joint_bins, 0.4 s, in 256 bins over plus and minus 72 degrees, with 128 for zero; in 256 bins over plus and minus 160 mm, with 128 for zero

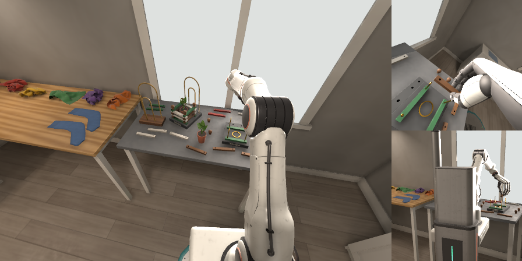R joints 0 42 69 -65 93 78, 728 -136 181, -2 0 -100, -10 -99 0, 12, tips 22 49 176, 30 84 178, 6 83 177, -18 79 173, -39 81 155. Torso joints 502. Base. Camera 24 160 791, 71 3 -70, 4 -100 0

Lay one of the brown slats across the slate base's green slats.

128 130 127 128 134 133 0 128 128 128 128 128 128 128 128 128 128 127 127 128 128 128 128 128 128 128
